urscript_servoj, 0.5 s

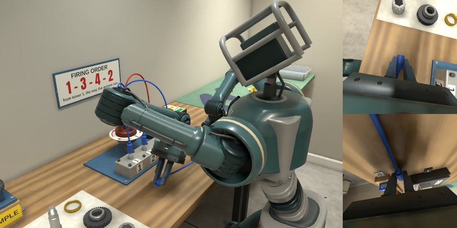R joints 112 41 -123 138 -92 100 4, 291 -262 865, 1 -56 -83, 100 -1 2, 18. L joints 118 30 -120 134 -78 96 6, 289 212 895, -1 55 -84, 100 0 -1, 18. Torso joints 307. Base. Camera -213 828 1466, 55 -74 -39, -81 -59 -1
servoj([1.9475, 0.7153, -2.1486, 2.4104, -1.6003, 1.7384, 0.0635]) # right
rq_move(214) # right
servoj([2.0582, 0.5151, -2.0906, 2.3464, -1.3594, 1.6744, 0.1006]) # left
rq_move(214) # left
set_torso([0.307])
set_base([0.000, 0.000, 0.0000])

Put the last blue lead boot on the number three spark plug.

servoj([2.2234, 0.9050, -1.9123, 2.3997, -1.3123, 1.7478, 0.0534]) # right
rq_move(255) # right
servoj([2.2913, 0.8544, -1.8977, 2.2711, -1.1377, 1.7536, -0.2630]) # left
rq_move(254) # left
set_torso([0.306])
set_base([0.000, 0.000, 0.0001])
